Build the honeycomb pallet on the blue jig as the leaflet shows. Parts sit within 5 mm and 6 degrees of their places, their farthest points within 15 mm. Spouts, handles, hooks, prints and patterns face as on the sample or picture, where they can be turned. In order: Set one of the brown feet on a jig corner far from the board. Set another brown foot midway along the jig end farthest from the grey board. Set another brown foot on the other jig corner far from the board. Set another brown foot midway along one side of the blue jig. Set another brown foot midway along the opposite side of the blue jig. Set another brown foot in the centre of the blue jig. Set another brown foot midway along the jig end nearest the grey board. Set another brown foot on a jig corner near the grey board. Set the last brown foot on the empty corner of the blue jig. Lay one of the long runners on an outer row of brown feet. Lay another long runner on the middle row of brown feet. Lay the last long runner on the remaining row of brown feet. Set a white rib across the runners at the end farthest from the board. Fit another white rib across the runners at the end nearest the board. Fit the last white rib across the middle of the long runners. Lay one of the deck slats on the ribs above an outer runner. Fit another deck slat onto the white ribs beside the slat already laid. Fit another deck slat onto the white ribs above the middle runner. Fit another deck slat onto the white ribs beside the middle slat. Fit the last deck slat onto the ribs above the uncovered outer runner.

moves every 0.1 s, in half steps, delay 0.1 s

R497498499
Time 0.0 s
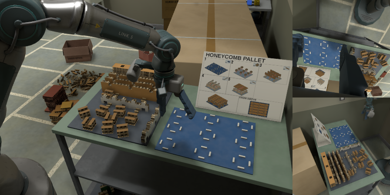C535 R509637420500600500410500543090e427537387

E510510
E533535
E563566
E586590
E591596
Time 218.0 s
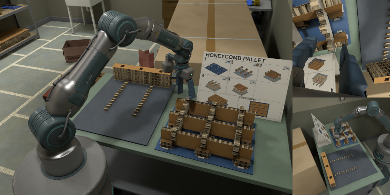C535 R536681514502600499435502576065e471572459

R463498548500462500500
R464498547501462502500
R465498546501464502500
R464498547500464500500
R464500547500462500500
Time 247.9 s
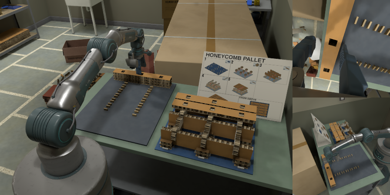C535 R481693590501600503464503407068e446611501

hold
hold
R499502496
R499508496
R500518496
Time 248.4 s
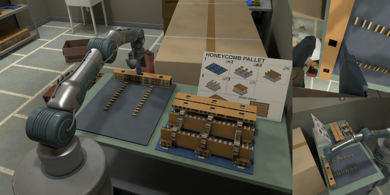C535 R481694590501600503464503407068e447611501

R500524496
R500528496
R499524498
R500516500
R500508500
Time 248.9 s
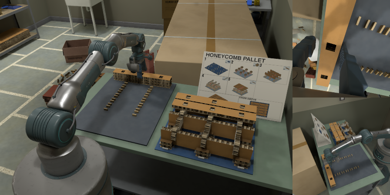C535 R482701590501600503464503407068e447614501

hold
hold
R497496497500500500479
hold
hold
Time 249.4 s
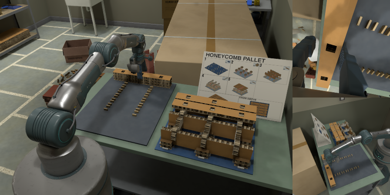C535 R482702590501600503464503407068e447616502

hold
hold
hold
hold
hold
hold
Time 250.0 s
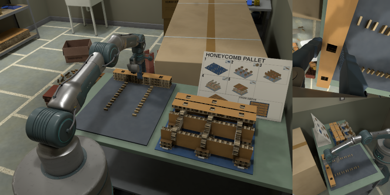C535 R482702590501600503464503407052e447616502

R499496496500500500493
R499496496500500500504
hold
hold
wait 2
R500488494
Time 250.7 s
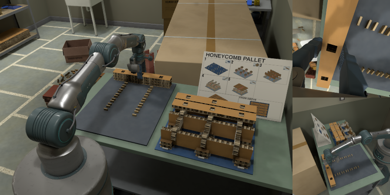C535 R482702590501600503464503407052e447617502

R502476489
R515462471
R526452451
R540448431
R548450418
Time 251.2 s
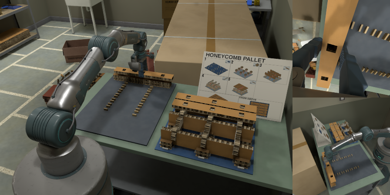C535 R485696585501600503464503407052e449606498

R552454412
R552454412
R553454414
R552454412
R552460412
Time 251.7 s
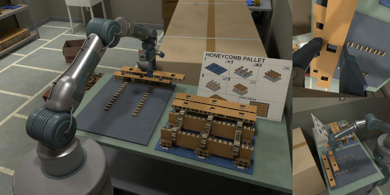C535 R498685565501600504464504407052e454583483

R552468412
R553480409497502499500
R554490407
R556496406
R557498405
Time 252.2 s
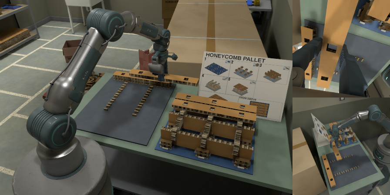C535 R515677538501600503464503407052e460572469

R557498405
R555498405
R556498407
R555500405
R555500405500502500500
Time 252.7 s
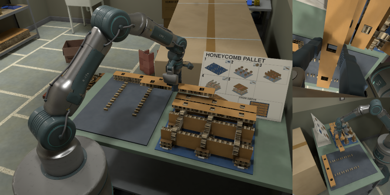C535 R531677513501600503464503407052e467567456

R555498405
R556498407
R555498407
R555498407
R555498407
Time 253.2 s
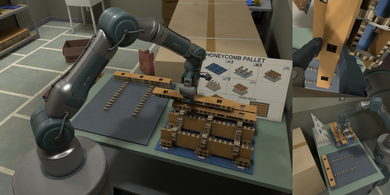C535 R546678487501600503463503407052e474566444

R554500408
R549504414
R538508433
R525512455
R511514478
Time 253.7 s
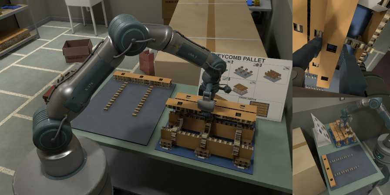C535 R560679466501600503463503407052e482569434

R501510493
R497504499499502498500
hold
hold
hold
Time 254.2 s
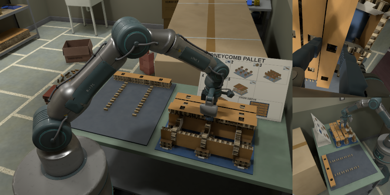C535 R562683462501600502462503407052e483571434

hold
hold
hold
R496496502
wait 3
R497500499
R497502499
R497508499
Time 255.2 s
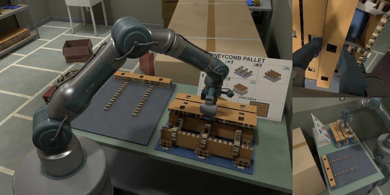C535 R562683462501600502462503407052e483571434

R499510498
R499510498
R497506499
R497504499
R497500499
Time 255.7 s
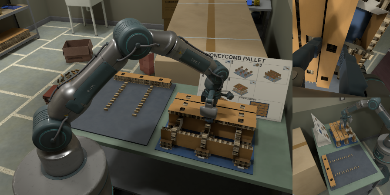C535 R562685462501600503462503407052e484572434

hold
hold
R497496499500500500510
R497496499500500500509
hold
hold
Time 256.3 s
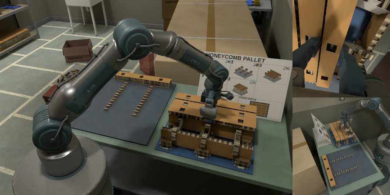C535 R562686462501600502462503407062e485572434

R497498497
R495496493
R495496493
R496496495
hold
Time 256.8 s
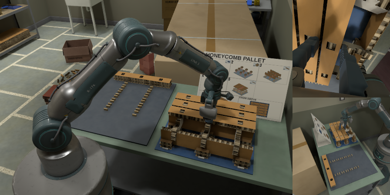C535 R562686462501600502462503407061e484572434

hold
R499490498
R497480499
R497466503
R494458511
R488462529498500501500
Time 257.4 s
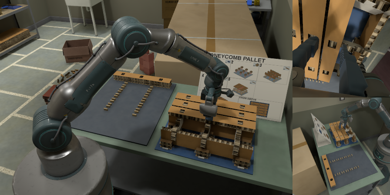C535 R562681462501600502462503407061e483570434

R484478545496500502500
R485498547496500502500
R486516534496500502500
R492526516
R498526505
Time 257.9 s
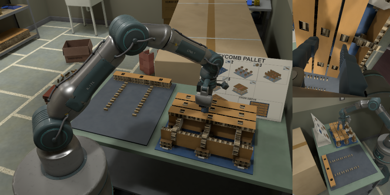C535 R559680472500600499462499407061e481571439

R497524499
R497520497
R497512497
R497508499
R497510499
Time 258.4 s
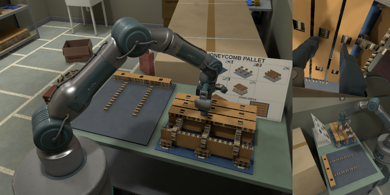C535 R559685473500600500462500407061e483573440

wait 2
R497502499
R497492499
R494472502
R489454509
R475456528
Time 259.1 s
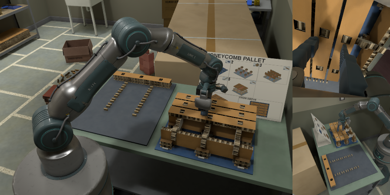C535 R559683473500600499462499407061e482572440

R462474550500500500503
R450490573
R442502584502500499500
R439504588502498499500
R439504588
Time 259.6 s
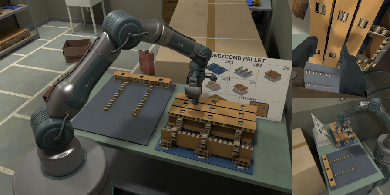C535 R548678488501600500462500407064e475568446

R438506588
R437508590502500499503
R437508590
R438508587
R440512587503498501500
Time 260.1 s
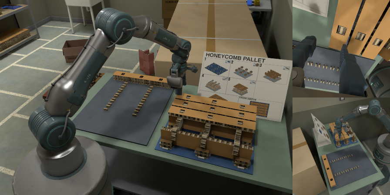C535 R532680513501600500463500407067e468570458

R440516587
R440520586
R438520589
R437518587
R439518586
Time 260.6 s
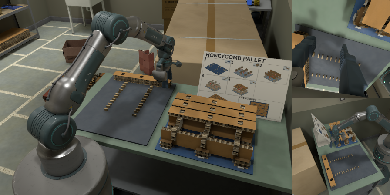C535 R516686537501600500464501407067e462576472

R439520586504500499500
R439520586
R439518586
R440520588503498501500
R440520588
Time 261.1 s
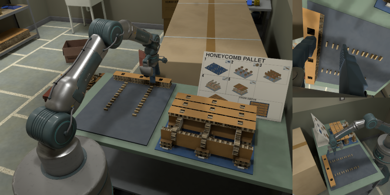C535 R500691561502600501463502407067e456587485

R439520586
R442518582
R445518575
R460512556
R473508536
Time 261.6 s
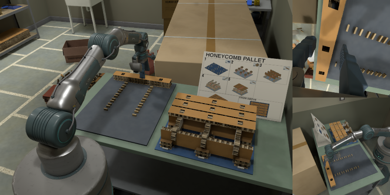C535 R485697584501600502464502407067e449607498

R487502516
hold
hold
R499496496502500499500
hold
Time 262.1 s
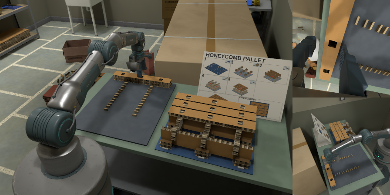C535 R481699590501600502464502407067e447614501

hold
hold
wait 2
R500498494
hold
hold
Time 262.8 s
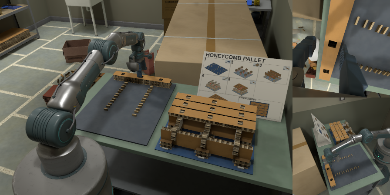C535 R482699589501600503464503407067e447613501

hold
R497500499
R497506497
R495516498
R495524498
R496528500
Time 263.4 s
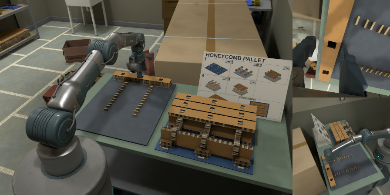C535 R481701589501600503464503407067e447614501

R498526501
R500516500
R499508498
hold
hold
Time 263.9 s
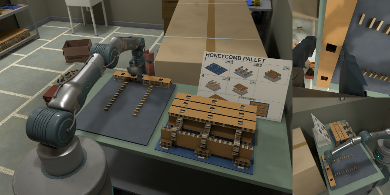C535 R481707590501600503464503407067e447619502

R497496497500500500480
hold
hold
hold
hold
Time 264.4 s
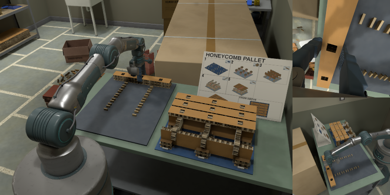C535 R481707590501600503464503407052e447619502

R499498496500500500493
R499498496500500500504
hold
hold
hold
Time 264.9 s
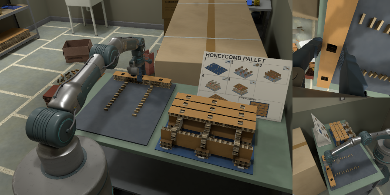C535 R481707590501600503464503407052e447619502

hold
R500488494
R504476488
R512464470
R523458448
R535456429
R542460413
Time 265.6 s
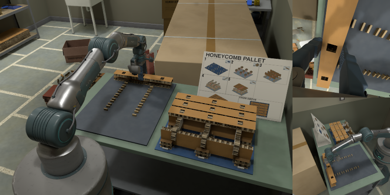C535 R484701585501600503464503407052e449607499

R546462407
R546462407
R546464407
R546464407
R546462407
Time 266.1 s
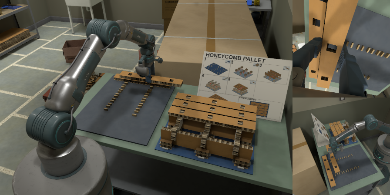C535 R497692561501600503464504407052e454584484

R546462407
R546464407
R546464407
R546470407499502498500
R547476405
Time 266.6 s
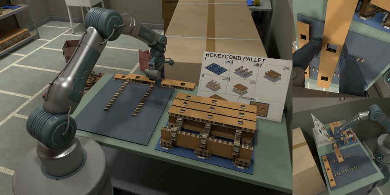C535 R510683536501600503464503407052e458570469

R547486405
R548492404498500501500
R548496404
R548496404
R548494404
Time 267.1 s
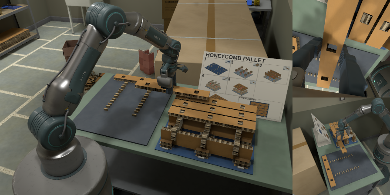C535 R523680510501600503464503407052e463564455

R548496402
R548496402
R548496404497502499500
R548494404
R548496404
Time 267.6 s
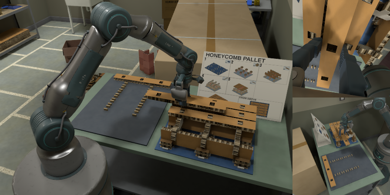C535 R537679484501600503463503407052e469561443

R548496403
R548496403
R546496406
R543500414
R532506434
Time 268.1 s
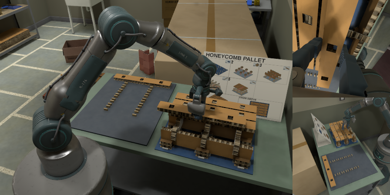C535 R551679458501600502463503407052e475562431

R521512455
R509514479
R501510493
R497504499
hold
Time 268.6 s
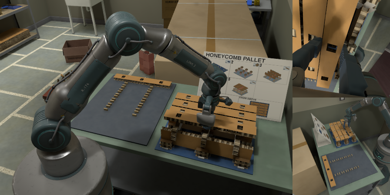C535 R556682448501600502463502407052e479565427

hold
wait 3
R496496500
hold
hold
hold
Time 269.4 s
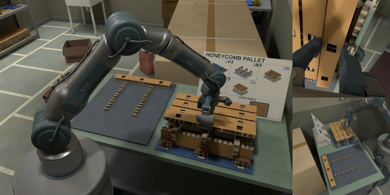C535 R556683448501600502463502407052e479564427

R499500498
R500504500502502499500
R498508501
R497510499
R497510499
R499508498
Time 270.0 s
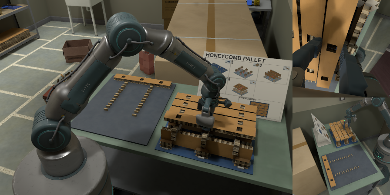C535 R556684448501600503462503407052e480565427

hold
hold
hold
R497496499500500500510
R497496499500500500509
hold
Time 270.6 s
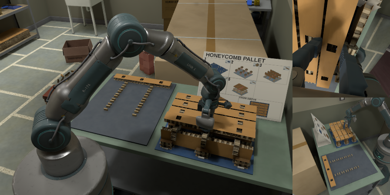C535 R556686448501600503462503408052e481566427

hold
hold
hold
R497498497
R495498493
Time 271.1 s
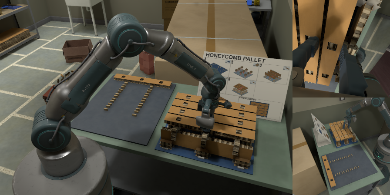C535 R556686448501600503462503408061e481566427

hold
hold
hold
R497490497
R497482499
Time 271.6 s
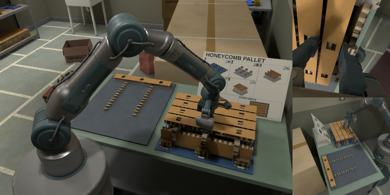C535 R556686448501600503462503408061e481566427

R496468502
R496458510
R490462528498500501500
R484476545496500502500
R484498545496500502500
